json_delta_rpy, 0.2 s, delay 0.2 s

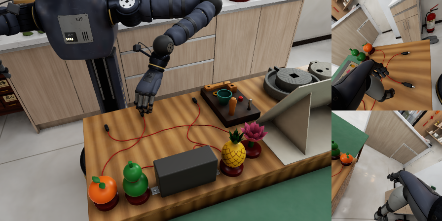R 558 -88 299, 0 0 -100, 100 0 0, 96, tips 15 -12 123, 21 106 124, 4 106 125, -13 107 122, -28 104 102. L 392 280 79, -5 -7 -100, -86 52 0, 43, tips 15 -18 124, 21 -76 125, 4 -76 126, -13 -76 122, -28 -78 109. Base. Camera 1112 387 629, -78 -4 -63, 1 100 -7

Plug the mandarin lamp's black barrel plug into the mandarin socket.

{"left": {"position": {"x": -9.6, "y": -7.7, "z": -3.4}, "rotation": {"roll": 0.2, "pitch": 0.4, "yaw": -13.7}}}
